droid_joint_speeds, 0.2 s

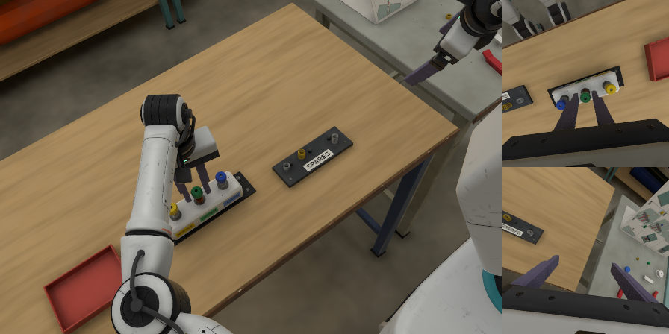R joints 70 70 -40 119 -107 106 22, 465 -388 202, 44 -15 -88, 20 -94 26, 128. L joints 90 23 -81 64 -94 98 -152, 582 166 92, 0 0 -100, 23 97 0, 33. Torso joints 331. Base. Camera 126 289 860, 47 -27 -84, -61 -79 -9

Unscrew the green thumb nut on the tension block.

[0.00, 0.00, 0.00, 0.00, 0.00, 0.00, 0.00, 0.00, 0.01, 0.00, -0.01, -0.01, 0.01, 0.00, -0.63, 0.74, 0.000, 0.000, 0.000, 0.00]
